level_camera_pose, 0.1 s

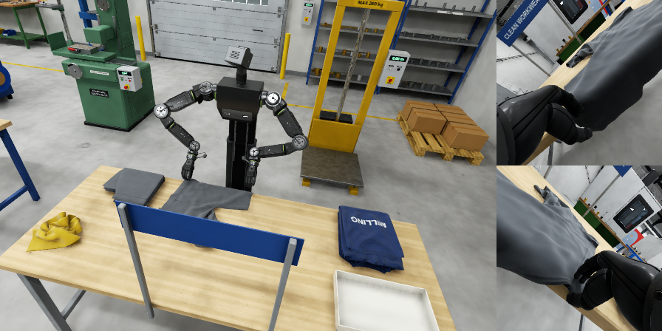R -294 1132 1398, -5 98 -20, -20 -21 -96, 26, tips 13 20 105, 18 59 105, 3 59 105, -11 59 103, -23 60 92. L 79 1136 1376, -4 98 -21, 20 21 96, 27, tips 12 -19 105, 18 -58 105, 3 -59 105, -11 -59 103, -23 -61 92. Base. Camera 1155, 4 58 81, 100 -7 0
R426783600495598480480479404026t500500500i500500500m500500500r500500500l500500500 L520784594496598479520521596027t500500500i500500500m500500500r500500500l500500500 B500500500

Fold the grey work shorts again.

R426783599495598480480479404027t500499500
